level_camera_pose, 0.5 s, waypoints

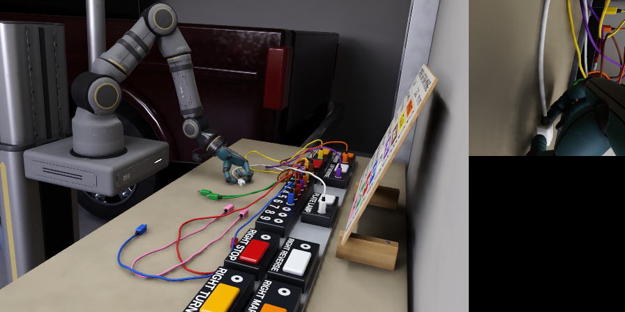R 44 429 1129, 24 70 -67, 94 1 34, 10, tips 15 23 90, 14 55 91, 5 37 62. Base. Camera 432, 2 29 96, 100 -6 0
R511607532524570433594501534010t500500500i500500500m500500500 B500500500

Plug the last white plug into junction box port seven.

R511607532524570433594501534000t500511496i502487495m500500498
